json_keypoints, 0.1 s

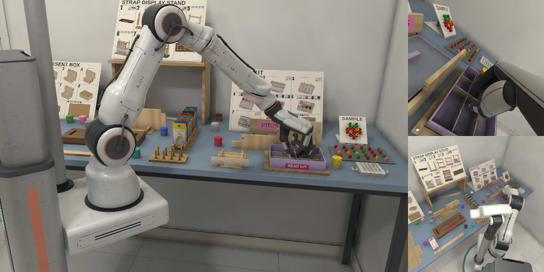R 715 -110 33, 8 -5 -100, 75 -66 9, 8, tips 21 52 177, 34 82 177, 9 80 178, -14 61 79, -32 59 72. Base. Camera -269 -929 543, 54 77 -34, 82 -57 1
{"arm": {"points": [705.7, -104.2, 152.1, 704.6, -101.2, 31.3, 725.2, -119.3, 33.8], "thumb": [20.6, 52.3, 176.6], "index": [33.9, 81.8, 177.3], "middle": [9.0, 80.4, 178.2], "ring": [-14.3, 60.8, 79.4], "little": [-31.7, 59.4, 71.9]}, "base": [0.0, 0.0, 0.000]}

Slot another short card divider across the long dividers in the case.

{"arm": {"points": [705.7, -104.1, 162.0, 704.7, -101.0, 41.2, 725.3, -119.1, 43.7], "thumb": [20.6, 52.5, 176.6], "index": [34.4, 83.0, 177.6], "middle": [9.0, 80.8, 178.2], "ring": [-13.6, 60.8, 79.4], "little": [-32.2, 59.4, 71.9]}, "base": [-0.1, 0.0, 0.000]}
